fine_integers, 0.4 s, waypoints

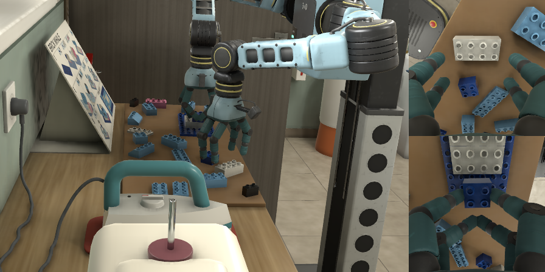R 393 64 66, 0 0 -100, -100 4 0, 25, tips 19 -20 130, 19 21 131, -19 5 126, -19 -5 126. L 362 318 57, 0 -1 -100, 79 61 0, 76, tips 18 46 131, 19 -46 131, -19 -46 131, -19 46 131. Base. Camera 583 1559 506, -13 -94 -31, -99 12 6
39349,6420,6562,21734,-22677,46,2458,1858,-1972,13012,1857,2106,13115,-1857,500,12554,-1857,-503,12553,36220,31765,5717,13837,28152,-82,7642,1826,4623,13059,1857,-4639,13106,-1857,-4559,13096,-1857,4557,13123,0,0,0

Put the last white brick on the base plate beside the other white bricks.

39386,6306,5311,21426,-22550,-473,973,1858,646,11890,1857,-1982,10619,-1857,-1595,11089,-1857,1592,11088,36231,31758,5715,13839,28152,-81,7607,1825,4604,13061,1857,-4606,13108,-1857,-4513,13082,-1857,4591,13121,7,-10,0
